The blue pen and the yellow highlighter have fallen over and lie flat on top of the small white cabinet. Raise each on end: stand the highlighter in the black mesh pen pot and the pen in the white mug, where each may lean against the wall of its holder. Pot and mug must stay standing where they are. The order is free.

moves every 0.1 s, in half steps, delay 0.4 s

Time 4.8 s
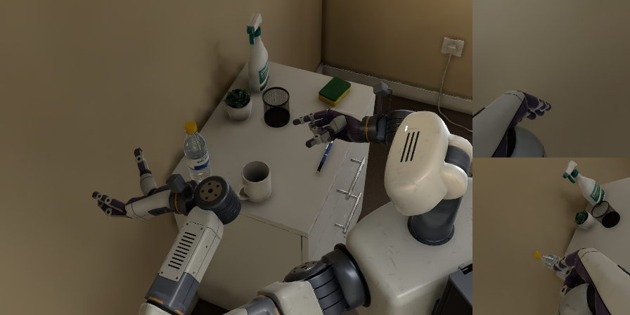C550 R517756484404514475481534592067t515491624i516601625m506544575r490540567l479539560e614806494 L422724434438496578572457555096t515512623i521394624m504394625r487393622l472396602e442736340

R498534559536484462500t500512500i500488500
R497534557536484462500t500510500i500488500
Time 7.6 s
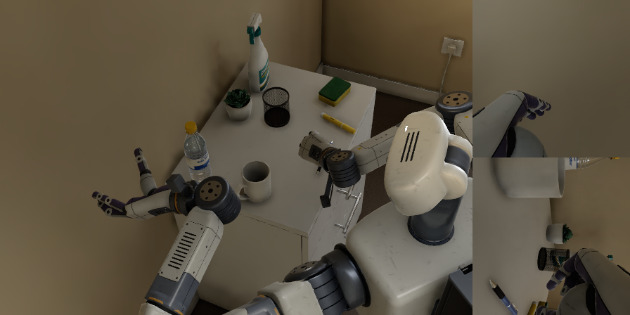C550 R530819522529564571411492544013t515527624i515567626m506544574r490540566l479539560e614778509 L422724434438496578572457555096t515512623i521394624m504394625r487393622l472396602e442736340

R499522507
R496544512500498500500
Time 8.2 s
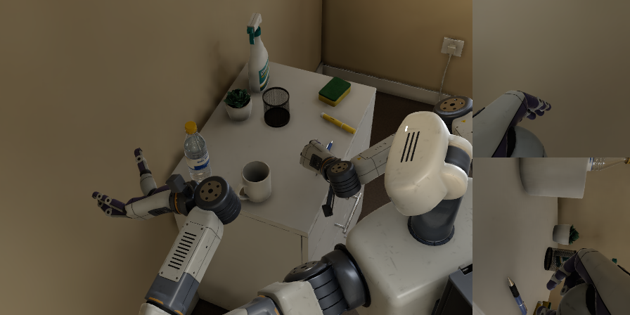C550 R531826522530561573410493543013t515527624i515567626m506544574r490540566l479539560e613781508 L422724434438496578572457555096t515512623i521394624m504394625r487393622l472396602e442736340

R500526500
R500520500
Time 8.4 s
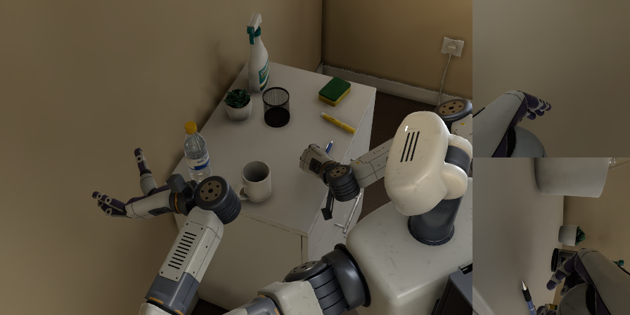C550 R530832523530561573410493543013t515527624i515567626m506544574r490540566l479539560e613783508 L422724434438496578572457555096t515512623i521394624m504394625r487393622l472396602e442736340

hold
Rt505500501
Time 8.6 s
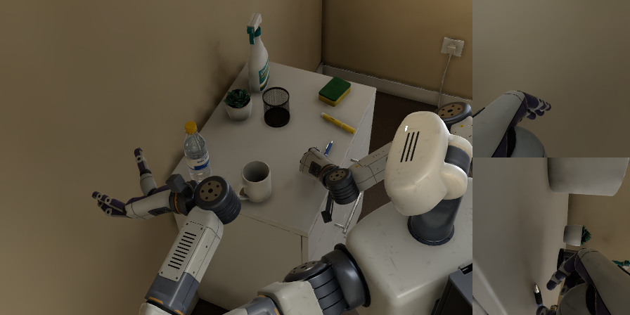C550 R530836524530561573410493543013t515527624i515567626m506544574r490540566l479539560e613785507 L422724434438496578572457555096t515512623i521394624m504394625r487393622l472396602e442736340

Rt506500501
Rt507500501
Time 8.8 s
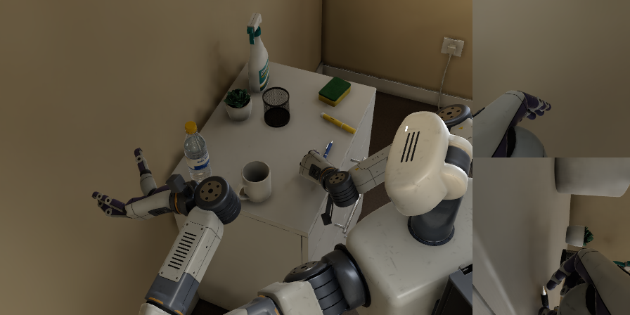C550 R530838524530561573410493542013t512527624i515567626m506544574r490540566l479539560e613786506 L422724434438496578572457555096t515512623i521394624m504394625r487393622l472396602e442736340

hold
Rt505506500i501495500
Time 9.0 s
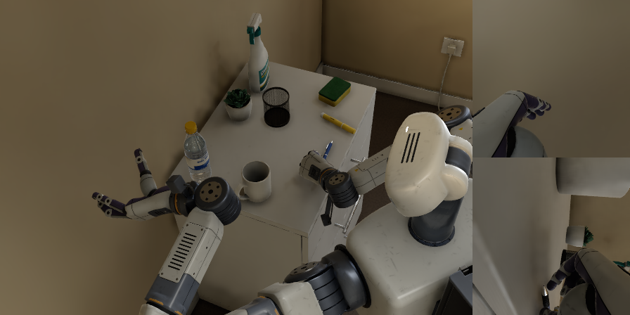C550 R530838524530561574410493542013t511527624i515566625m506544574r490540566l479539560e613787506 L423724434438496578572457555096t515512623i521394624m504394625r487393622l472396602e442736340

hold
Ri501494500
Rt504506500i501493500
Rt504506500i501492499
Ri501491499
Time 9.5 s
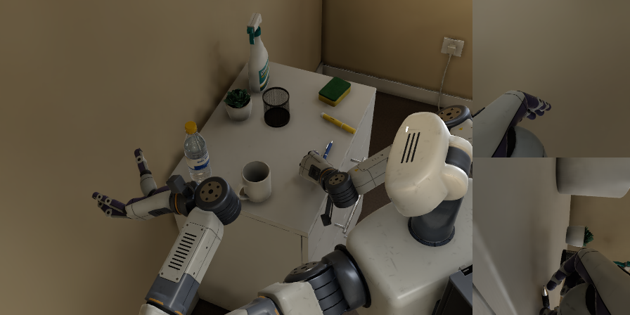C550 R530838524530561574410493542012t511528624i515566626m506544574r490540566l479539560e613787506 L423724434438496578572457555096t515512623i521394624m504394625r487393622l472396602e442736340

Rt503506500i501490499
Rt503506500i501490499
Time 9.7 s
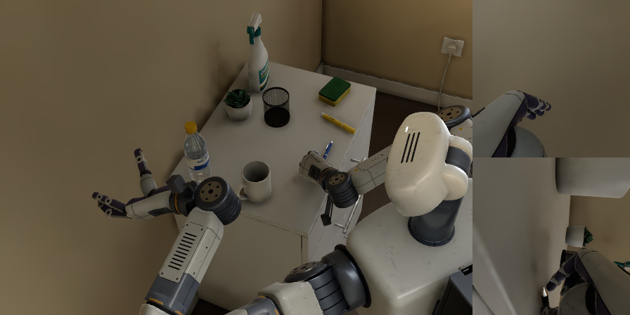C550 R530838524529561574410492542009t511530624i515565626m506544574r490540566l479539560e613787506 L423724434438496578572457555096t515512623i521394624m504394625r487393622l472396602e442736340

Rt503506500i502488499
Rt503506500
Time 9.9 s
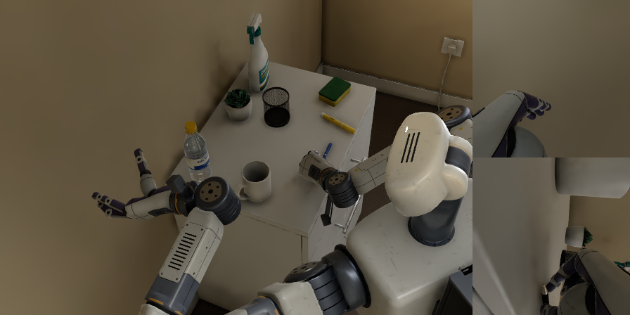C550 R530838524529561574410492542006t512533625i515563627m506544574r490540566l479539560e613787506 L422724434438496578572457555096t515512623i521394624m504394625r487393622l472396602e442736340

Rt503503499
Rt503506498i502488497m500500498r500500498l500500499
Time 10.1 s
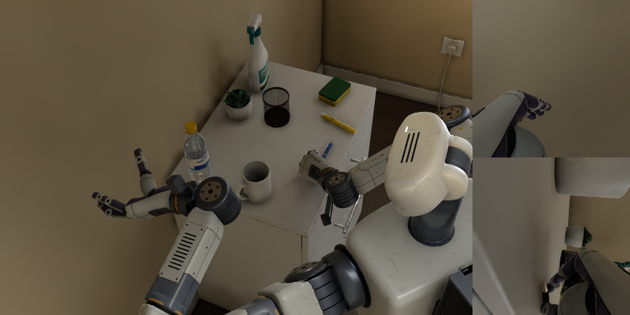C550 R530838524529561574410492542002t512535625i515562627m506544574r490540566l479539560e613787506 L422724434438496578572457555096t515512623i521394624m504394625r487393622l472396602e442736340

R504506500m500500497r500500497l500500497
R506498500m500500497
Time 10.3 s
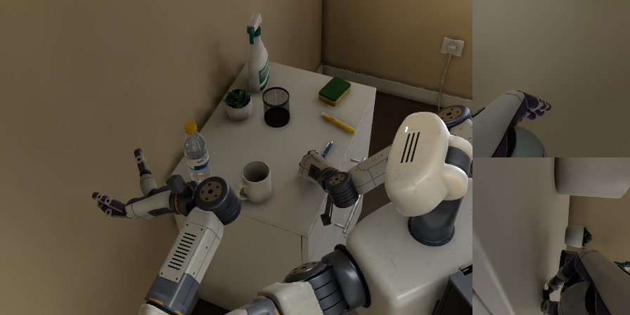C550 R530838524529561574410492542000t512538625i515560628m506544574r490540566l479539560e613787506 L422724434438496578572457555096t515512623i521394624m504394625r487393622l472396602e442736340

R504484500m500500497r500500497
R503466501m500500497l501501498e501478508
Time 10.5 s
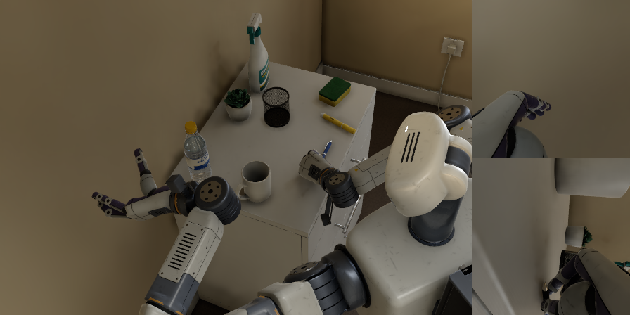C550 R530838524529561574410492542000t512538625i515559627m506544574r490540566l478539560e613787506 L422724434438496578572457555096t515512623i521394624m504394625r487393622l472396602e442736340

R500446500e501468513
R500432500i501492498r500501498
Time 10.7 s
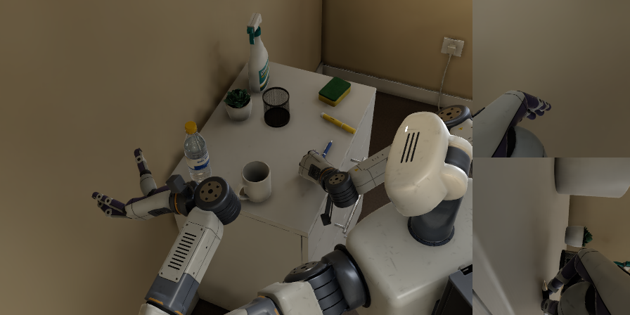C550 R530838524529561574410492542000t513538625i516558627m506544572r490540564l478539558e613787506 L422724434438496578572457555096t515512623i521394624m504394625r487393622l472396602e442736340

R500442500
R500468500
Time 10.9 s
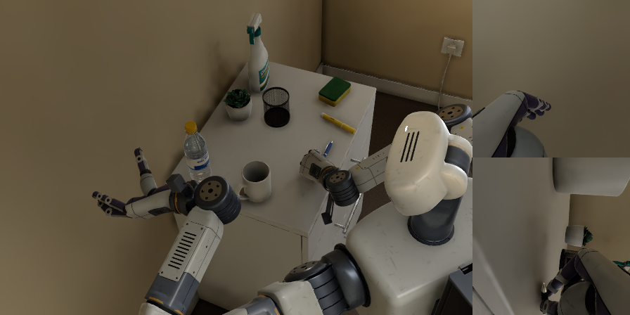C550 R530836524530561573410493542000t513536625i516555627m506544570r490540563l478539557e613786507 L422724434438496578572457555096t515512623i521394624m504394625r487393622l472396602e442736340

hold
hold
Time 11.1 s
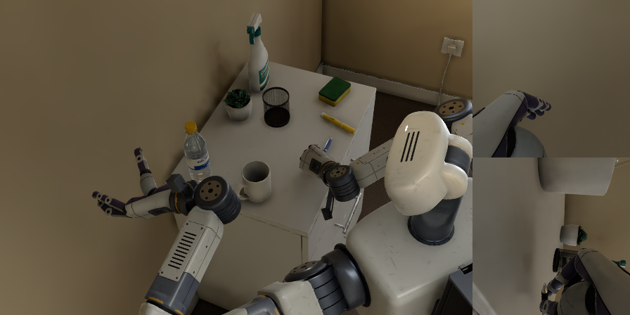C550 R530830524529561573410493542000t513536625i516555627m506544569r490540562l479540555e613783508 L422724434438496578572457555096t515512623i521394624m504394625r487393622l472396602e442736340

R497476499503498507500
R495454498505496517500
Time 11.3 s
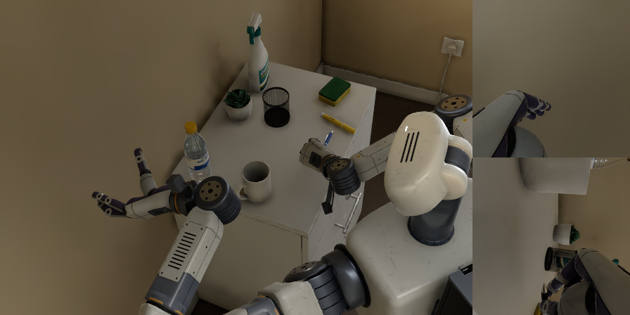C550 R530825524529561573410493542000t513536625i516555627m506544569r490541561l479540555e614780509 L422724434438496578572457555096t515512623i521394624m504394625r487393622l472396602e442736340

R491440495506490532500
R488446492506488543500e541494501
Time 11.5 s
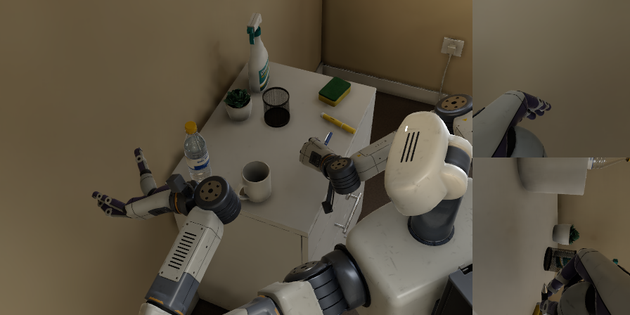C550 R530824524530561573410493542000t513536625i516555627m506544569r490541561l479540555e614780509 L422724434438496578572457555096t515512623i521394624m504394625r487393622l472396602e442736340

R486450491505486550500e546500497
R481452490501486551500e545506495
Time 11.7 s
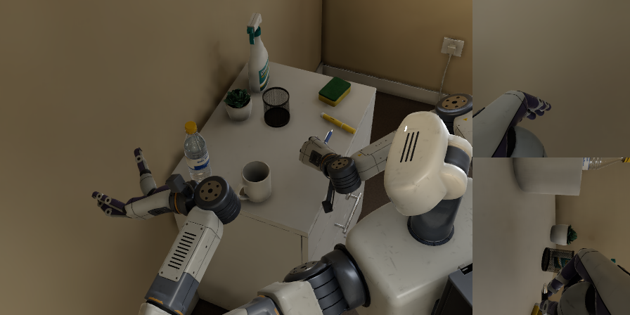C550 R530822524527561574410490541000t513536625i516555627m506544569r490541561l479540555e614779509 L422724434438496578572457555096t515512623i521394624m504394625r487393622l472396602e442736340

R481456490497486551500e542512492
R479460491490486551500e539514491
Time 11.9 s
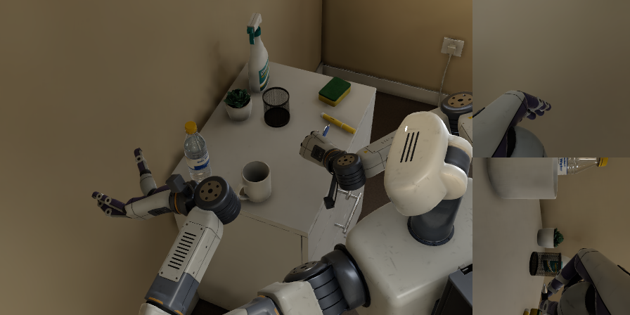C550 R529816523517563576410478538000t513536625i516555627m506544569r490541561l479540555e617778509 L422724434438496578572457555096t515512623i521394624m504394625r487393622l472396602e442736340

R477462492486486551500e537516490
R477464492481486549500e532516489
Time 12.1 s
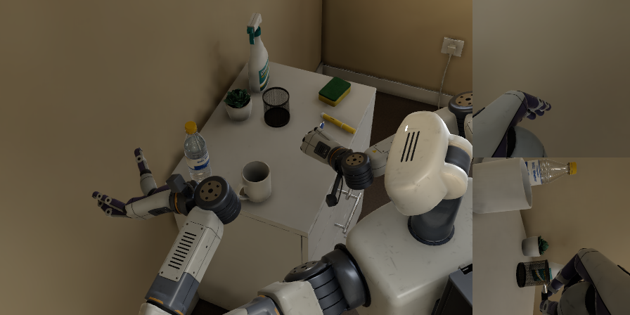C550 R526811522502563577414462533000t513536625i516555627m506544569r490541561l479540555e622778509 L422724434438496578572457555096t515512623i521394624m504394625r487393622l472396602e442736340

R475466493476486546500e526516490
R475466493472486543500e520514490
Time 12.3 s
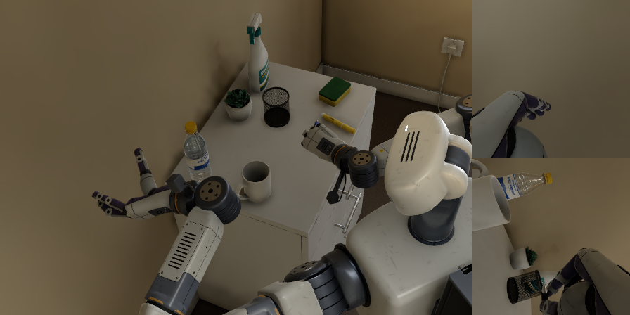C550 R524806521487564576420448530000t513536625i516555627m506544569r490541561l479540555e626779508 L422724434438496578572457555096t515512623i521394624m504394625r487393622l472396602e442736340

R474468493466488539500e514512492
R474470493463488536500e510510494
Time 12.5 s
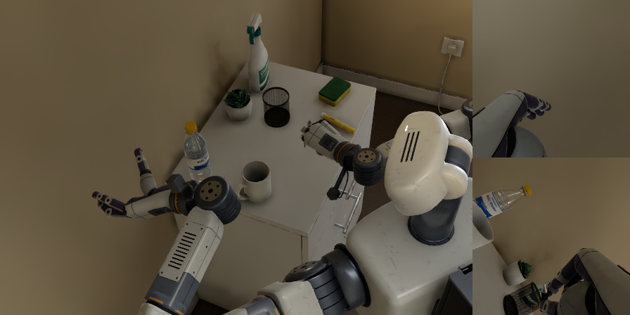C550 R521802520472564571429436530000t513536625i516555627m506544569r490541561l479540555e630781507 L422724434438496578572457555096t515512623i521394624m504394625r487393622l472396602e442736340

R472472494460486533500e505508496
R472472494458486530500e499504498
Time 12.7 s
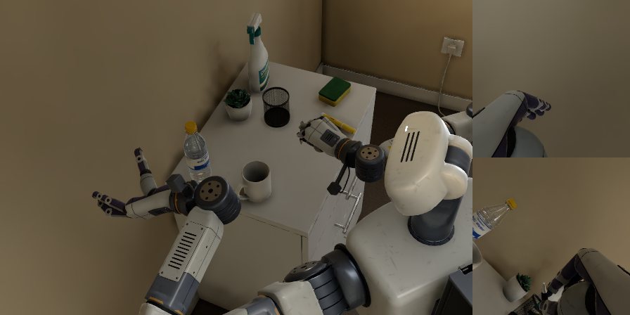C550 R518799519459565564438429533000t513536625i516555627m506544569r490541561l479540555e632782506 L422724434438496578572457555096t515512623i521394624m504394625r487393622l472396602e442736340

R469472493453488523500e495496504
R467472494452488519500e488488507
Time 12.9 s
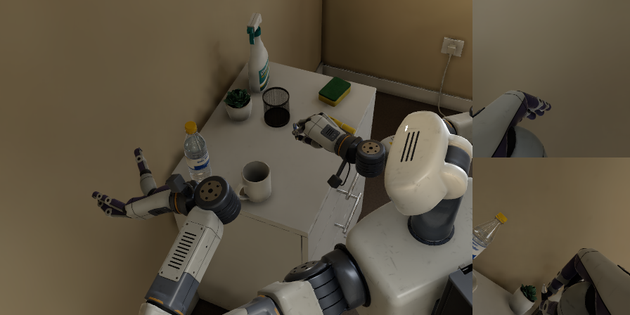C550 R515796518448566554446425539000t513536625i516555627m506544569r490541561l479540555e634783506 L422724434438496578572457555096t515512623i521394624m504394625r487393622l472396602e442736340

R467474494449488514500
R467476494447488508500
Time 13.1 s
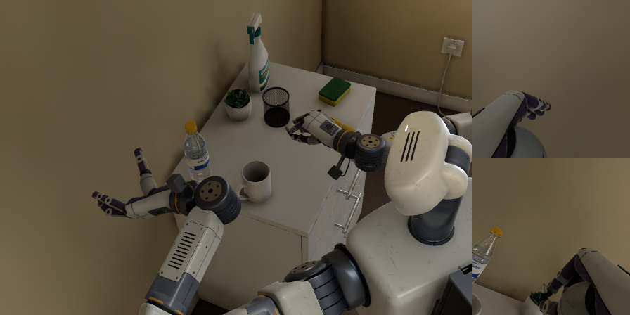C550 R511793517438566542453426547000t513536625i516555627m506544569r490541561l479540555e634784505 L422724434438496578572457555096t515512623i521394624m504394625r487393622l472396602e442736340

R465478494447488502500
R463480493447488497500
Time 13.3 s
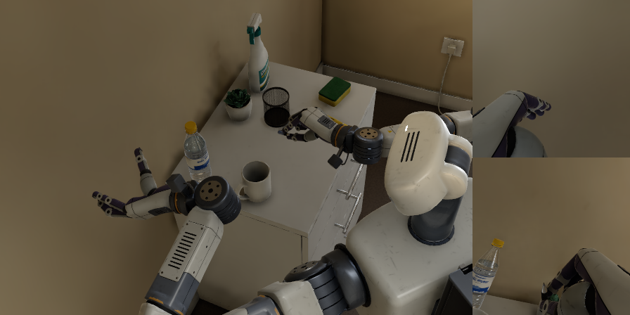C550 R508790516431567528456431558000t513536625i516555627m506544569r490541561l479540555e634784505 L422724434438496578572457555096t515512623i521394624m504394625r487393622l472396602e442736340

R463482493449488490500e468438522
R463486493449488486500e465432520
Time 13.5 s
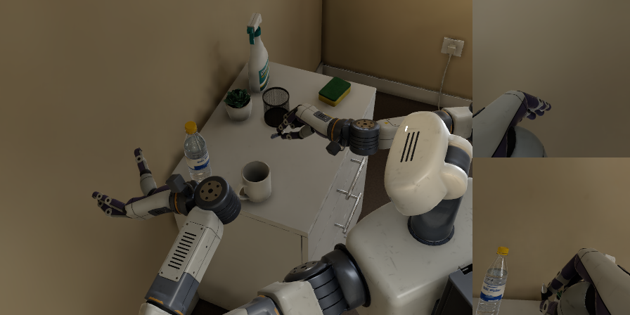C550 R505788514427567513456440567000t513536625i516555627m506544569r490541561l479540555e632782506 L422724434438496578572457555096t515512623i521394624m504394625r487393622l472396602e442736340

R463488493453488480500e455426518
R465500493457490478500e455444512
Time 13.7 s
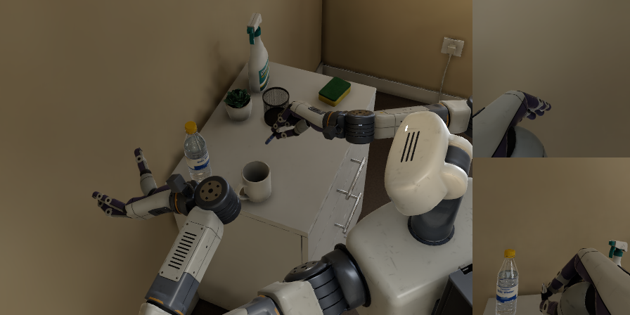C550 R501786513427568497454453575000t513536625i516555627m506544569r490541561l479540555e630779508 L422724434438496578572457555096t515512623i521394624m504394625r487393622l472396602e442736340

R468526491469494482500e461478505
R477560492483496490500e471514499
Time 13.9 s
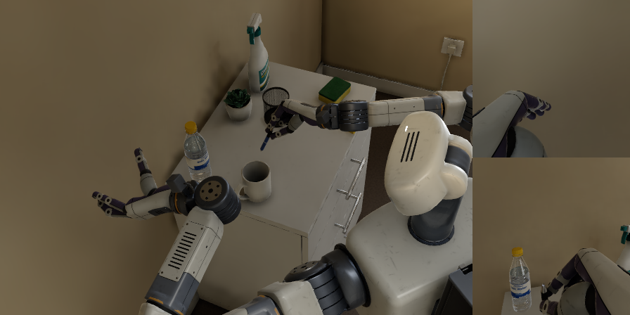C550 R497784512430569482449469580000t513536625i516555627m506544569r490541561l479540555e627774510 L422724434438496578572457555096t515512623i521394624m504394625r487393622l472396602e442736340

R490580496e485534495
R498582501
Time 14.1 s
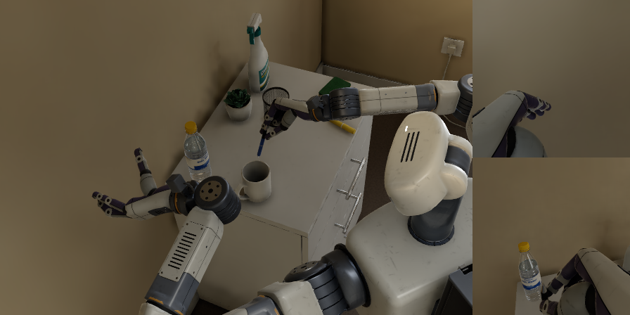C550 R494783511435569468444486582000t513536625i516555627m506544569r490541561l479540555e622767512 L422724434438496578572457555096t515512623i521394624m504394625r487393622l472396602e442736340

R503578501
R503568501
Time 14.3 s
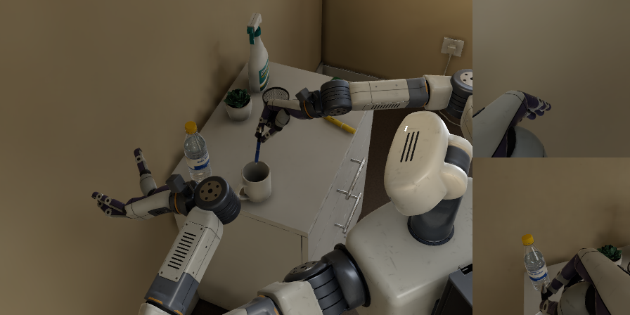C550 R491787509440569460442497581000t513536625i516555627m506544569r490541561l479540555e618763512 L422724434438496578572457555096t515512623i521394624m504394625r487393622l472396602e442736340

R503556501
R503548501
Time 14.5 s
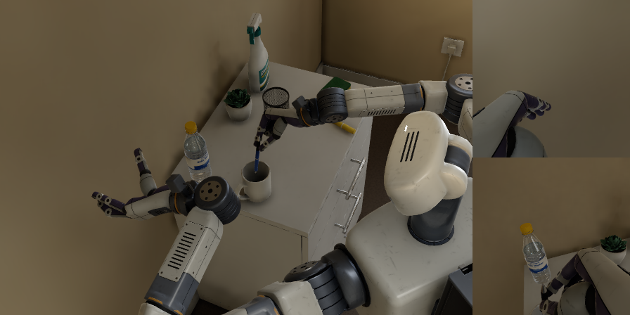C550 R490795509441569459441498581000t513536625i516555627m506544569r490541561l479540555e616766512 L422724434438496578572457555096t515512623i521394624m504394625r487393622l472396602e442736340

R503536501
R500526500
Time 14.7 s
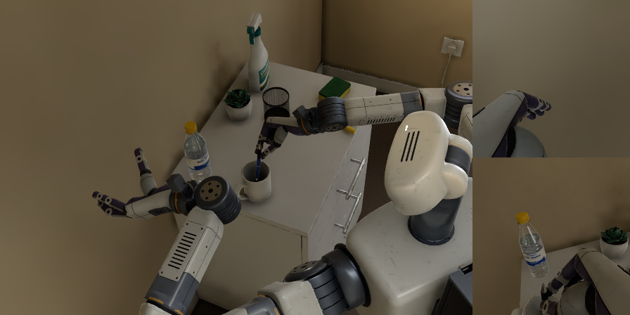C550 R490802509441569459441498581000t513536625i516555627m506544569r490541561l479540555e616771511 L422724434438496578572457555096t515512623i521394624m504394625r487393622l472396602e442736340

R500514500
hold
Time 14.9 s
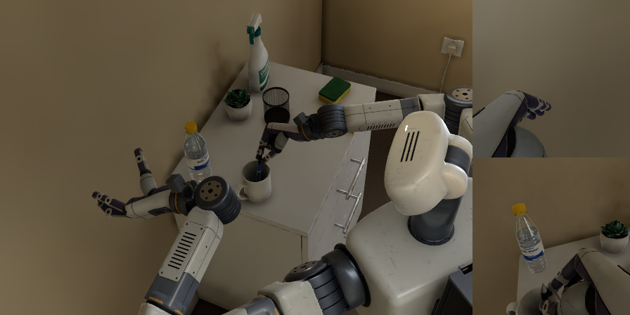C550 R490808509441569459441498581000t513536625i516555627m506544569r490541561l479540555e617774510 L422724434438496578572457555096t515512623i521394624m504394625r487393622l472396602e442736340

hold
hold
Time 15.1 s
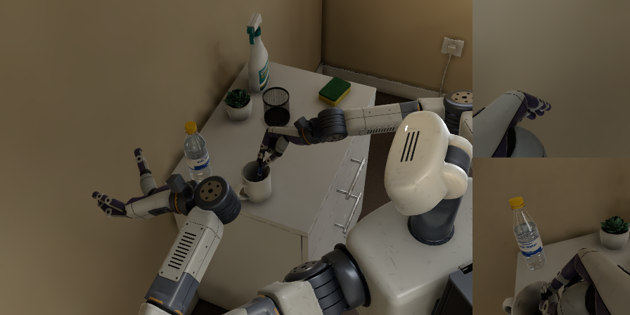C550 R491811510441569459441498581000t513536625i516555627m506544569r490541561l479540555e617777510 L422724434438496578572457555096t515512623i521394624m504394625r487393622l472396602e442736340

Rt501504499i501496499
Rt501500500i500501500
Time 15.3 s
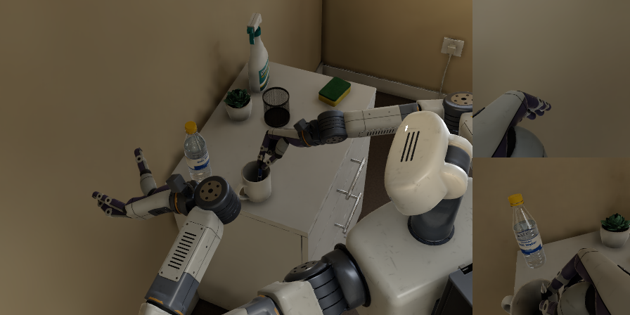C550 R491812510441569459441498581000t513536625i516555627m506544569r490541561l479540555e617778509 L422724434438496578572457555096t515512623i521394624m504394625r487393622l472396602e442736340

Rt500498500i500502500
Rt500496500i499505500
Rt500491499i498513499m500500501r500500501l500500501
Rt501485499i498523499m500500503r500500502l500500502
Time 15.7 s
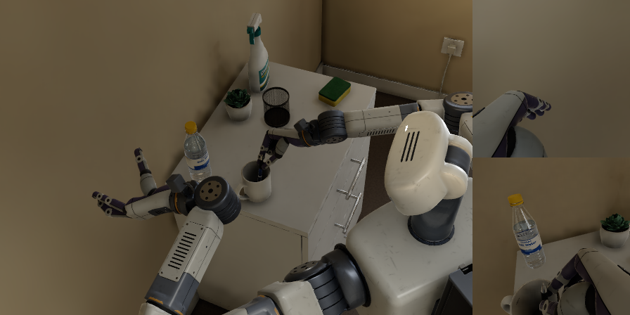C550 R491812510441569459442498581000t513536625i516555627m506544569r490541561l479540555e617778509 L422724434438496578572457555096t515512623i521394624m504394625r487393622l472396602e442736340

Rt501490499i499515498m500500502r500500503
Rt501497500i500506499m500500502
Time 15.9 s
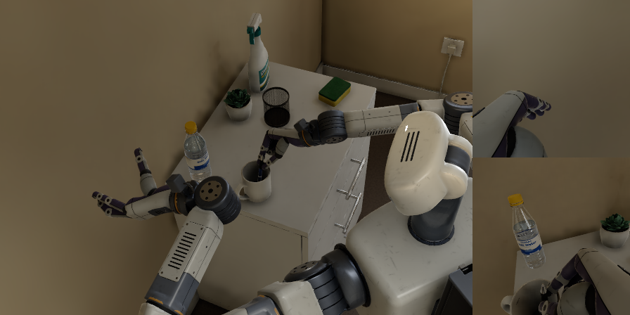C550 R491812510441569459442498581000t514534625i516555626m506544569r490541561l479540555e617778509 L422724434438496578572457555096t515512623i521394624m504394625r487393622l472396602e442736340

Ri501497500m500500502r500500502l500500502
Ri500497500r500500502
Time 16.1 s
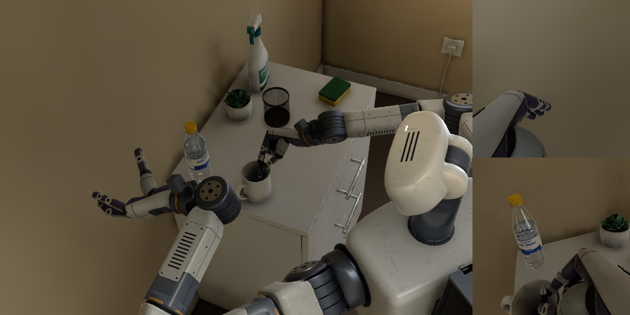C550 R491812510441569459442498581005t513531625i516558627m506544569r490541561l479541555e617778509 L422724434438496578572457555096t515512623i521394624m504394625r487393622l472396602e442736340

R505488502m500500502l500499501
R514464509m500500502r500499501l500499501e514468509
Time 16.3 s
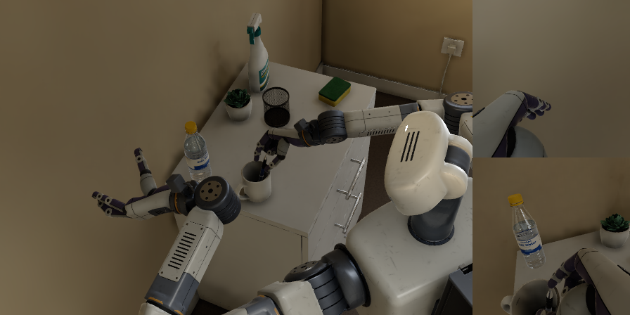C550 R491812510441569459442498581022t514521625i515573626m506544571r490541563l479540557e617778509 L422724434438496578572457555096t515512623i521394624m504394625r487393622l472396602e442736340

R530436522t500501500i500499500r500499501
R548418535
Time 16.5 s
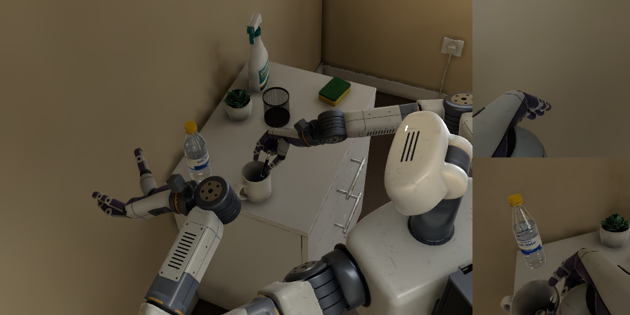C550 R491812510441569459442498581020t515522625i515572625m506543572r490541564l479540557e617778509 L422724434438496578572457555096t515512623i521394624m504394625r487393622l472396602e442736340

R561416540509496507500
R567424544524488516500
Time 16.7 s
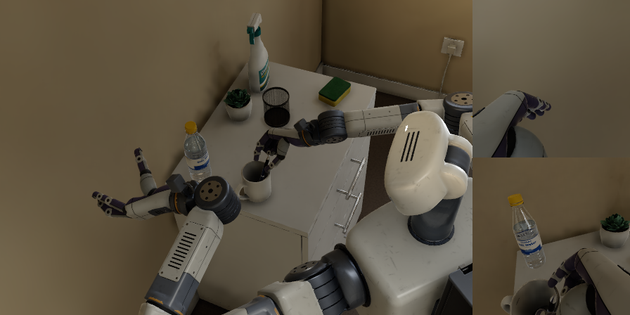C550 R491812510441569459442498581019t515523625i515571626m506543573r490541565l478540559e617778509 L422724434438496578572457555096t515512623i521394624m504394625r487393622l472396602e442736340

R566442542534484521500
R566454540540482525500e580476485
